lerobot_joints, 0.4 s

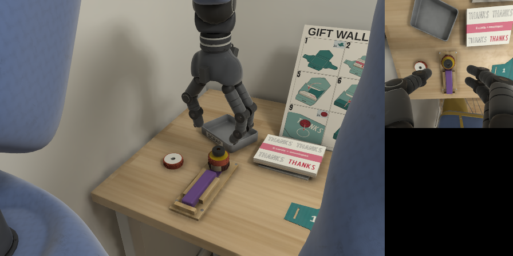R joints 145 -1 -118 110 -42 42 -70, 557 195 132, 0 0 -100, 10 -99 0, 78, tips 0 -51 176, 15 50 178, -15 50 178. Torso joints 457. Camera 33 -228 553, 61 58 -53, 66 -75 -6
{"j1.pos": 145.3, "j2.pos": -0.8, "j3.pos": -118.0, "j4.pos": 110.3, "j5.pos": -42.4, "j6.pos": 42.4, "j7.pos": -70.2, "grip.pos": 51, "thumb_x.pos": 0.0, "thumb_y.pos": -50.8, "thumb_z.pos": 176.3, "index_x.pos": 15.2, "index_y.pos": 50.0, "index_z.pos": 177.9, "middle_x.pos": -15.2, "middle_y.pos": 50.0, "middle_z.pos": 177.9, "t1.pos": 457.1}

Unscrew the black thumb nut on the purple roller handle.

{"j1.pos": 140.5, "j2.pos": 0.6, "j3.pos": -113.3, "j4.pos": 109.9, "j5.pos": -50.3, "j6.pos": 40.2, "j7.pos": -27.8, "grip.pos": 28, "thumb_x.pos": 0.0, "thumb_y.pos": -32.2, "thumb_z.pos": 176.3, "index_x.pos": 15.2, "index_y.pos": 30.4, "index_z.pos": 178.0, "middle_x.pos": -15.2, "middle_y.pos": 30.4, "middle_z.pos": 178.0, "t1.pos": 457.8}
